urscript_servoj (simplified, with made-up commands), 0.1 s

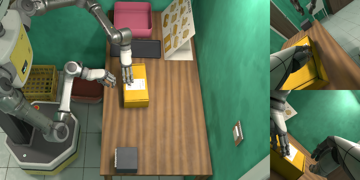R joints 31 15 -67 118 -35 -98 61, 546 -1 989, 54 -15 -83, 84 8 53, 18, tips 16 34 134, 25 67 135, 6 68 135, -11 68 131. L joints 49 54 -63 101 85 -51 -30, 612 187 865, 0 6 -100, -20 98 6, 42, tips 30 -105 101, 29 -155 105, 5 -170 105, -19 -158 104. Torso joints 785. Base. Camera 668 -899 2418, 1 52 -85, 100 4 4
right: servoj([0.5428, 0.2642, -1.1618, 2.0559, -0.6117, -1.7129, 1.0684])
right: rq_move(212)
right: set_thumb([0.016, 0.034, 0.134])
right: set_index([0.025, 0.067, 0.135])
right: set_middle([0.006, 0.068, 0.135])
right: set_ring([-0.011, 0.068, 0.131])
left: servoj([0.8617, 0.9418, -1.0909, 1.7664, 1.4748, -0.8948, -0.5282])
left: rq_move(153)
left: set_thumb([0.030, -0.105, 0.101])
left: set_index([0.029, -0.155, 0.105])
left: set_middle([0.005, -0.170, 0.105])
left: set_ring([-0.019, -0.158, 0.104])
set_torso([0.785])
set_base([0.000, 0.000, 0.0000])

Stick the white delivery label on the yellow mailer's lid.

right: servoj([0.5438, 0.2639, -1.1603, 2.0550, -0.6097, -1.7122, 1.0682])
right: rq_move(206)
right: set_thumb([0.016, 0.032, 0.134])
right: set_index([0.025, 0.069, 0.135])
right: set_middle([0.006, 0.070, 0.135])
right: set_ring([-0.011, 0.070, 0.131])
left: servoj([0.8820, 0.9261, -1.1152, 1.7541, 1.4510, -0.9305, -0.4973])
left: rq_move(190)
left: set_thumb([0.030, -0.104, 0.102])
left: set_index([0.029, -0.155, 0.104])
left: set_middle([0.005, -0.159, 0.117])
left: set_ring([-0.019, -0.155, 0.107])
set_base([0.000, 0.000, 0.0003])
